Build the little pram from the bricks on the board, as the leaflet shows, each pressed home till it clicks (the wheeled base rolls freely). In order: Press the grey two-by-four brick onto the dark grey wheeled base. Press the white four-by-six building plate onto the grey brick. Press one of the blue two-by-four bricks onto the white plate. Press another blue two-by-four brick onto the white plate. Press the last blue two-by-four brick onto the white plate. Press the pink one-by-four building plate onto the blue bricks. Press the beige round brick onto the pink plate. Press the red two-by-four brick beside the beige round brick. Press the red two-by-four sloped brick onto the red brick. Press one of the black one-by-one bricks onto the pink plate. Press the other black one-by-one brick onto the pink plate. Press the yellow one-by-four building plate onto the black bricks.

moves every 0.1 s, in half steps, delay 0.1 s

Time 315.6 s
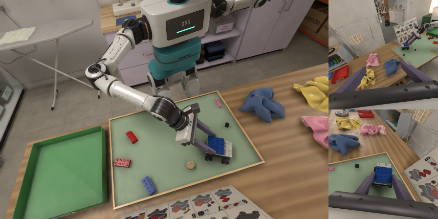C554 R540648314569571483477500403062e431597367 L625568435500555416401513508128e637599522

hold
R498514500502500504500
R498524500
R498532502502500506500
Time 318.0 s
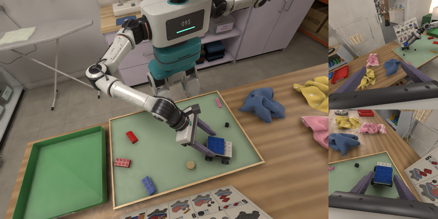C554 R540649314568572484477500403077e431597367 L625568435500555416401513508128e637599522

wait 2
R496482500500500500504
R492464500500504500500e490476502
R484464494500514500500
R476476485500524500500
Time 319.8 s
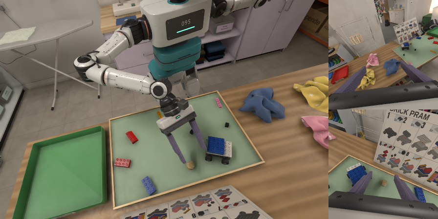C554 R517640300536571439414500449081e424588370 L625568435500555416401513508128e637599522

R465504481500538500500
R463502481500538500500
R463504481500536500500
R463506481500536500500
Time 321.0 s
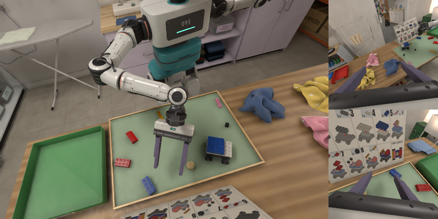C554 R493644288478571433405501532081e440588364 L625568435500555416401513508128e637599522

R464510485500536500500
R464510487500536500500
R464514487500536500500
R464514487500536500500
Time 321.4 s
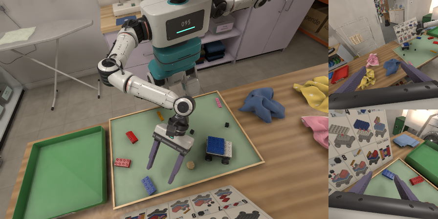C554 R485646285460571442418500557081e448589363 L624568435500555416401513508128e637599522

R464516487498536500500
R466520487498534500500
R472524489500526502500
R480524493500518500500
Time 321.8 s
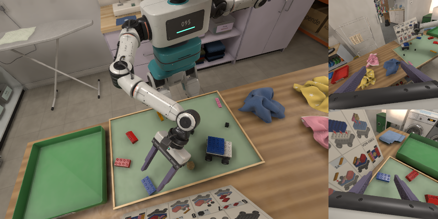C554 R477649282446571455437500577081e458593362 L625568435500555416401513508128e637599522

R488514494
R496504498500502500500
R500500500
hold
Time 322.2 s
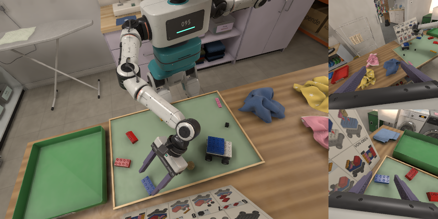C554 R474653281442571460443500582081e462595362 L624568435500555416401513508128e637599522

hold
hold
hold
R496514496
R494528494498500502500
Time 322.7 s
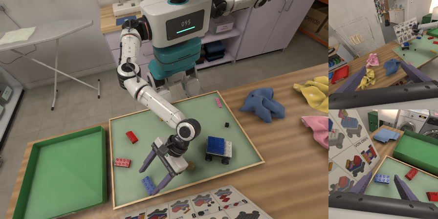C554 R474653281442571460443500582081e462595362 L625568435500555416401513508128e637599522

R494532494498498502500
R494528494
R494526494
R496522496500500500460
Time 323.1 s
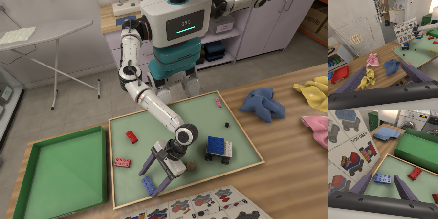C554 R472660280442571459443500582081e462598363 L625568435500555416401513508128e637599522

R498514498500500500460
R498508500500500500460
hold
hold
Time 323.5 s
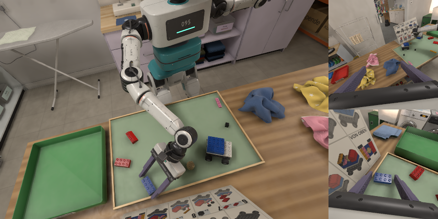C554 R472662279442570459443500582073e463600363 L625568435500555416401513508128e637599522

R500500500500500500460
R500500500500500500490
R500500500500500500490
R500500500500500500490
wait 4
R502476500
R504450500500496500500
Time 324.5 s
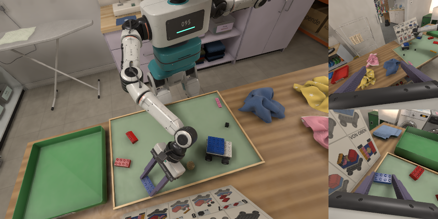C554 R472662279442570459443500582062e463600363 L625568435500555416401513508128e637599522

R518438503500484500500
R534440509500472500500
R542452511500466500500
R544464511502466500500
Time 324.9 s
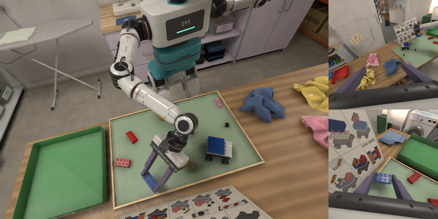C554 R477649281449570450431501572062e456593362 L624568435500555416401513508128e637599522

R546474511502464500500
R546478511500464500500
R546480511500464500500
R546482511500464500500
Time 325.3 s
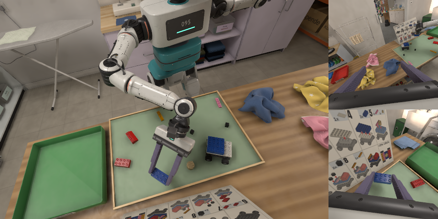C554 R487643283464570439414500551062e448589363 L625568435500555416401513508128e637599522

R546486513500464500500
R548486513500464500500
R548488513502464498500
R548490515502464498500e474488507
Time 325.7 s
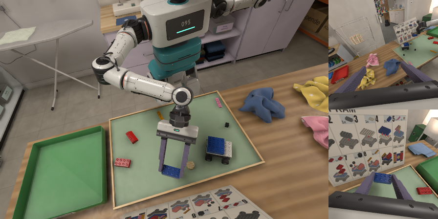C554 R498640286482570431403500525062e442587364 L624568435500555416401513508128e637599522

R546490515500464500500
R546492515500464500500
R546492515500464500500
R549492517500462500500
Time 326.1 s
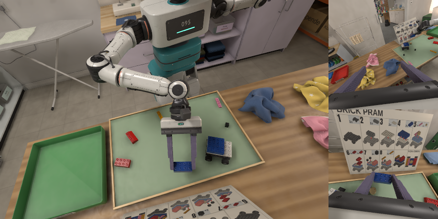C554 R508638289502571429400500497062e438586365 L625568435500555416401513508128e637599522

R549494517500462500500
R549496519500464500500
R547496519500464500500
R547494519500464498500
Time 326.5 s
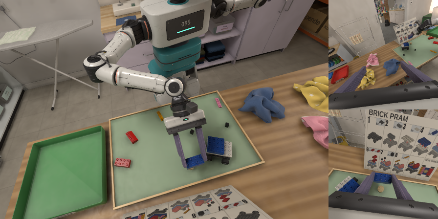C554 R519636293521570432405499469062e435586366 L625568435500555416401513508128e637599522

R547496519502464498500
R547498519502464500500e500496500
R547498519500464500500e500498500
R547498521500464500500e502498500
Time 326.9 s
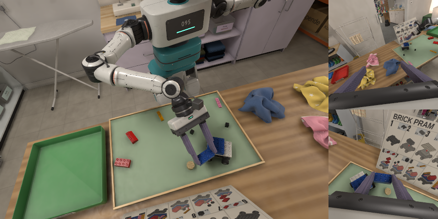C554 R529636297539571441417500445062e434586366 L625568435500555416401513508128e637599522

R547500523500462500500
R547498521500462500500
R545500521500464500500
R545502523500464500500
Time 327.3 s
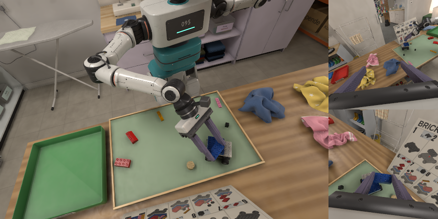C554 R540635302554571455436500423062e435587365 L625568435500555416401513508128e637599522

R545504523500464498500
R543506523500464498500
R543508523498464500500
R541512521498466500500
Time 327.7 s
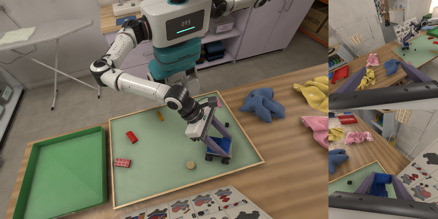C554 R549636307565570471459501409062e440590364 L624568435500555416401513508128e637599522

R531516517500472500500
R520518511500480500500
R510510506
hold
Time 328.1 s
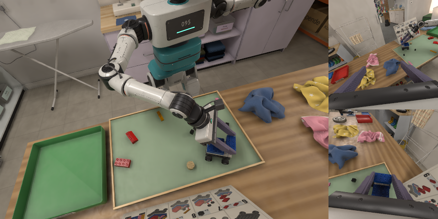C554 R556640310569570484477501403062e446594363 L625568435500555416401513508128e637599522

hold
R498500500
hold
hold
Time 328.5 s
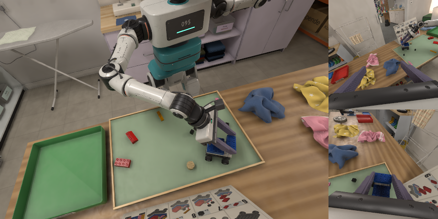C554 R556640310569570483476500403062e446595363 L625568435500555416401513508128e637599522

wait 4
R498510500
R496522500
R496528500
R498526500
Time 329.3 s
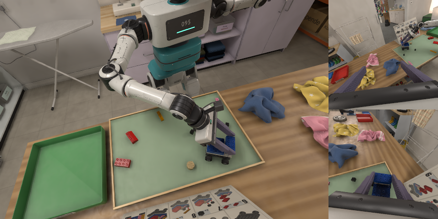C554 R555642310569570483476500403062e446596363 L625568435500555416401513508128e637599522

R500518500
R498512500
R498508500
R500506500
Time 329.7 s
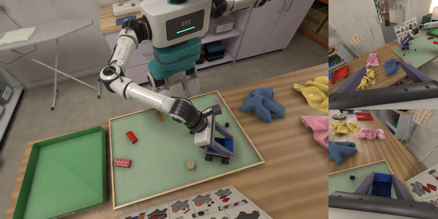C554 R555646310569570483476500403062e446598363 L625568435500555416401513508128e637599522

R500506500
hold
R500504500
R500504500
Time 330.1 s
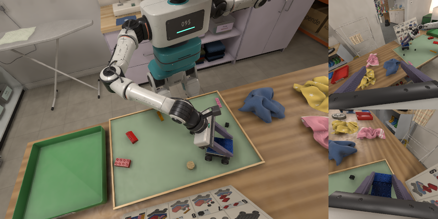C554 R555647310569570483476500403062e446598363 L625568435500555416401513508128e637599522

hold
hold
R500514500500500504500
R498524500
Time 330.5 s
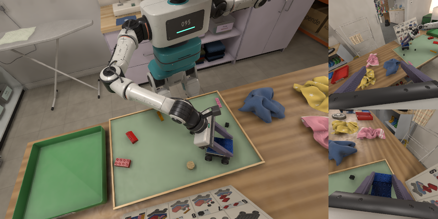C554 R555647310569570483476500403062e446598363 L624568435500555416401513508128e637599522

R496530500502500506500
R496538502
R496542502504500508500
R494542502
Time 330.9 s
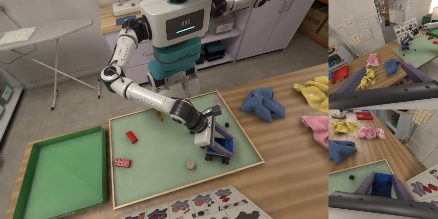C554 R555648310569570483476499403062e446599363 L624568436500554416401513508128e637599522

R494542502
hold
hold
hold
